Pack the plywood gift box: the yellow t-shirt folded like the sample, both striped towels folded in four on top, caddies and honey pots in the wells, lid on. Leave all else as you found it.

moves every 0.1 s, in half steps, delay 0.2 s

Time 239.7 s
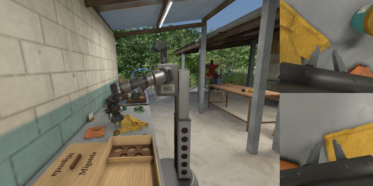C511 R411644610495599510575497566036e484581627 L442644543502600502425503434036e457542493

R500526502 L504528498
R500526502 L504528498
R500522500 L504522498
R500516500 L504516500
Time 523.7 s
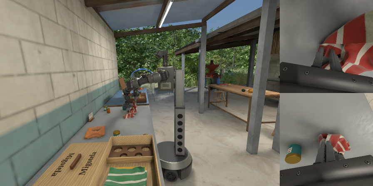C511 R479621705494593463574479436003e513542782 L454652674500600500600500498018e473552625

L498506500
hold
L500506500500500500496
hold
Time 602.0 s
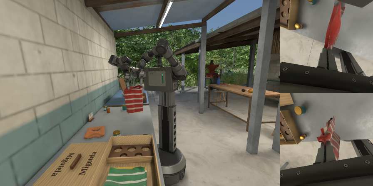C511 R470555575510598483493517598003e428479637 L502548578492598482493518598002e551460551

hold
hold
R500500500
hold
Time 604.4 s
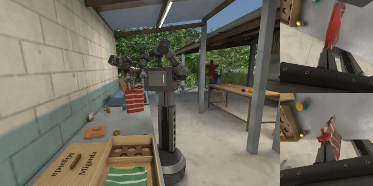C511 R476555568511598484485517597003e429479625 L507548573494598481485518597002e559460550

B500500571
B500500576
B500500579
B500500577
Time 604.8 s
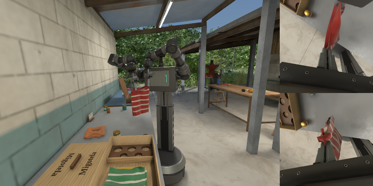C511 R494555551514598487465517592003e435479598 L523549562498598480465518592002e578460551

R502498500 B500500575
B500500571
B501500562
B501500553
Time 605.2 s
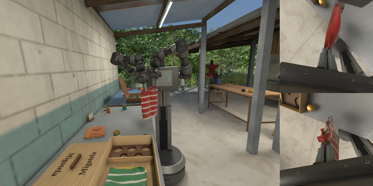C511 R513555539516598490448517583003e445479576 L540549555502598480448518584002e594460554

B500500541
R496500502 B500500529
B500500516
R494500501 L496500504 B502500505
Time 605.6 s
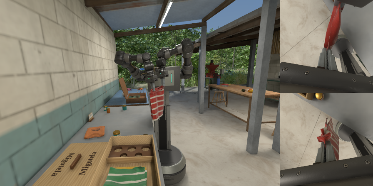C511 R530555532518598493436517574003e459479556 L554549552505598481436517575002e610460561

L496500502 B507500499
B514500499
R500502496 B522500500
B530500500
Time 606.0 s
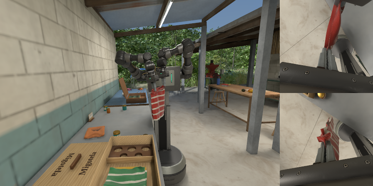C511 R530555530518598492435518574003e459479552 L554548551505598481435518574002e610460558

B537500501
B544500501
B549500501
B555500500
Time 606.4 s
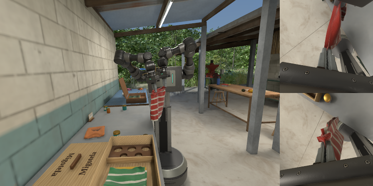C511 R531555514518598492435517574003e459479538 L554548535505598481435518574002e610460543

B559500499
B565500499
B568500499
B571500499
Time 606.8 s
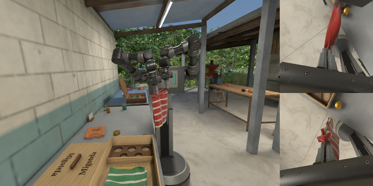C511 R530555493518598492435518574003e459479520 L554548514505598481435518574002e610460526

B572500499
B574500499
B574500499
B573500499
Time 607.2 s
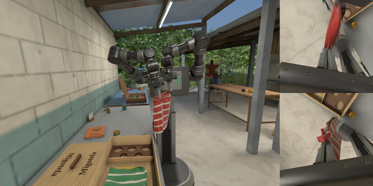C511 R530555459518598493435517574003e459479483 L553549480505598481436518574002e609460488

B573500499
B571500499
B568500499
B563500499
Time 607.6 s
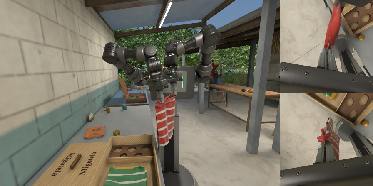C511 R529555428518598493436517574003e458479452 L553549449505598481436518575002e609460457

B559500499
B554500499
B549500499
B543500500
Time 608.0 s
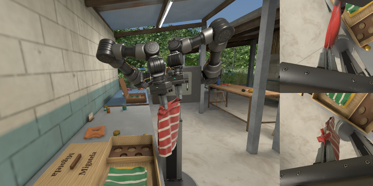C511 R529555403518598493436517575003e458479427 L552549424505598481436518575002e608460432

B537500500
B530500500
B521500500
B514500500
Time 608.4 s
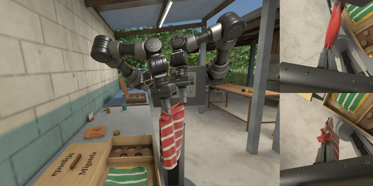C511 R528555386518598493436517575003e457479411 L552549407505598481436517575002e608460416

B507500499
B502500494
B499500483
B499500469
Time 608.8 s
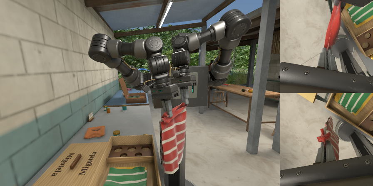C511 R528555383518598492436517575003e457479408 L552549404505598481436518575002e608460412

R496500502500502500500 B500500455
R494500501 L494500501 B501500444
B500500435
R496500502 B500500428
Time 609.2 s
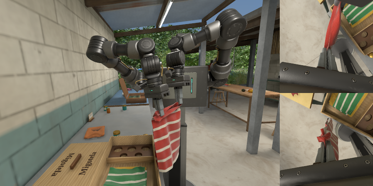C511 R515555389516598490446517582003e448479421 L541549406502598480446518582002e597460407

B500500424
B500500422
L500498502500502500500 B500500423
B500500427
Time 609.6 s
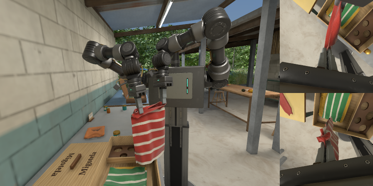C511 R495555400514598487462517591003e437479441 L525549412499598480462518591002e583460403

B500500435
L502500498 B500500442
R504498498 L504500498 B500500453
B500500465
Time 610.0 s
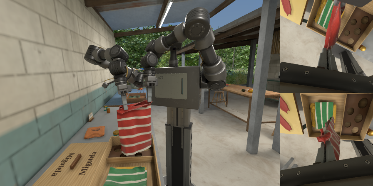C511 R476555418511598484484517597003e428479475 L507548424494598481484518597002e559460402

B500500479
R502500496
L504500496500498500500
hold
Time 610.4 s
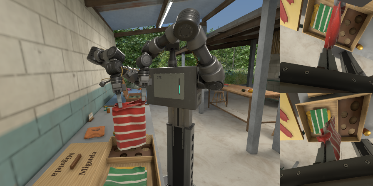C511 R470555425510598483491517598003e427479485 L502548428493598482491518598002e552460402

hold
hold
hold
hold
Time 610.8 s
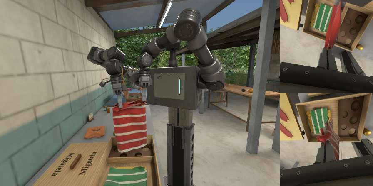C511 R471555424510598484490517598003e427479484 L503548427493598482490518598002e553460402

hold
hold
hold
hold
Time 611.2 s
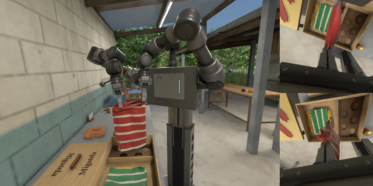C511 R471555424510598484491517598003e427479484 L503548427493598482490518598002e553460402

hold
hold
hold
hold
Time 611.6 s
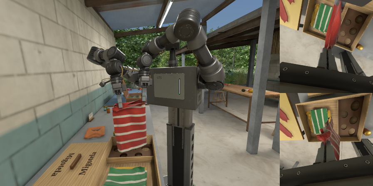C511 R471555424510598484491517598003e427479484 L503548428493598481490518598002e553460402

hold
hold
hold
hold
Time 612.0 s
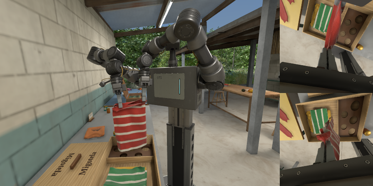C511 R471555424510598484491517598003e427479484 L503548427493598482490518598002e553460402

R499502490500502500500 L499502488500502500500
R496504480500504500500 L496504476500504500500
R491506463498506500500 L492506455498506500500
R488506453498508500500 L489506445498508500500
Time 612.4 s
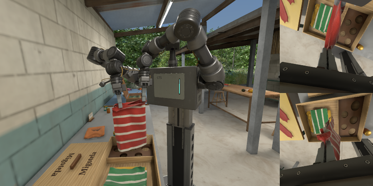C511 R471555423510598484491517598003e427479484 L502549426493598481491518598002e553460402

R489508449498510500500 L488508437498510500500
R489508449496510500500 L488508437498510500500
R489508449496510502500 L490508437498510500500
R489508449496510502500 L490508439498510500500
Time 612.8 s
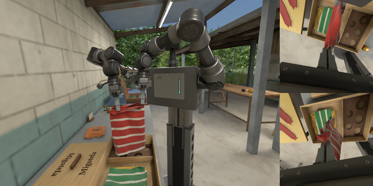C511 R468557413509598482497518598003e429481478 L500550414492598481497519598002e555463395

R489510451498510500500 L488508439498510502500
R491512449498510500500 L490512439498510502500e512508479
R491514447496508500500 L492516439496506502500
R495518445496506502500 L496518439496506500500
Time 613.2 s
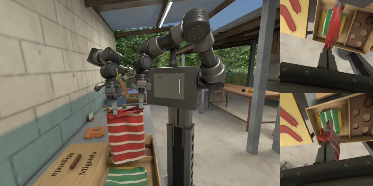C511 R466559404508598480504520598003e431483471 L498552402490598481504520598002e557465390

R497522447494504499500 L498522442496504500500
R499524446494504499500e519514466 L499524442496504500500
R499526446494504499500 L499526442496504502500
R501526448496504502500 L499524444496504502500
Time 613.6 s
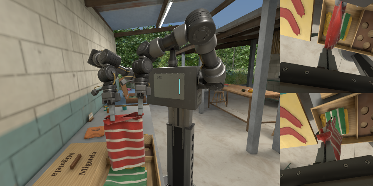C511 R465562394507597477506522597003e434486466 L497556392490597479506522597002e559467387

R500522454496504502500 L501522450496504502500
R502518462 L500518458496502500500
R501514472498504500500 L499514470496502500500
R500510482498502500500 L500508480
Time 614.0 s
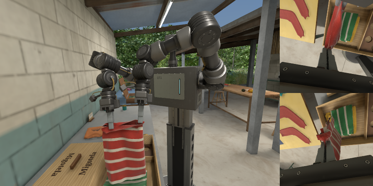C511 R465567384506596475509525596003e438490458 L497561381489597476509525596002e560472381

R499504490 L499504490
L500500496
hold
hold
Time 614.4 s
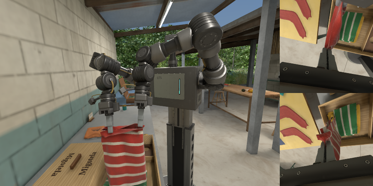C511 R465569381506596474510526596003e440491456 L497562378489596475510526596002e560473380

hold
hold
hold
hold
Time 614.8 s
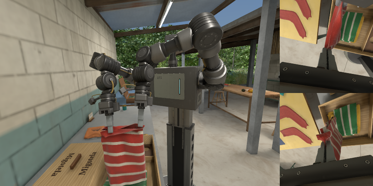C511 R465569381506596474510526596003e439491456 L497562378489596475510526596002e560473380

hold
hold
hold
hold
